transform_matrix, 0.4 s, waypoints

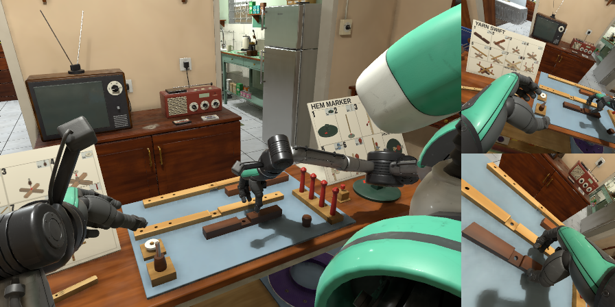R 520 -147 73, 0 -1 -100, 93 -37 1, 42, tips 15 18 124, 24 75 125, 6 75 125, -10 40 66, -22 39 60. L 441 262 285, 7 -79 -61, -100 -9 0, 48, tips 15 -15 124, 21 -78 125, 4 -78 125, -12 -79 122, -27 -81 109. Base. Camera 62 443 552, 61 -68 -40, -75 -66 -2
right matrix: 0.372 0.928 0.004 0.520 0.928 -0.372 -0.013 -0.147 -0.010 0.009 -1.000 0.073; gripper: 0.042; thumb: 0.015 0.018 0.124; index: 0.024 0.075 0.125; middle: 0.006 0.075 0.125; ring: -0.010 0.040 0.066; little: -0.022 0.039 0.060
left matrix: 0.053 -0.996 0.071 0.441 -0.607 -0.089 -0.790 0.262 0.793 -0.001 -0.609 0.285; gripper: 0.048; thumb: 0.015 -0.015 0.124; index: 0.021 -0.078 0.125; middle: 0.004 -0.078 0.125; ring: -0.012 -0.079 0.122; little: -0.027 -0.081 0.109
base: 0.000 0.000 0.000

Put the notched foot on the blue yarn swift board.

right matrix: 0.380 0.925 -0.003 0.517 0.925 -0.380 -0.014 -0.150 -0.014 0.002 -1.000 0.041; gripper: 0.040; thumb: 0.015 0.020 0.124; index: 0.024 0.073 0.125; middle: 0.006 0.073 0.125; little: -0.021 0.039 0.060
left ring: -0.012 -0.078 0.122
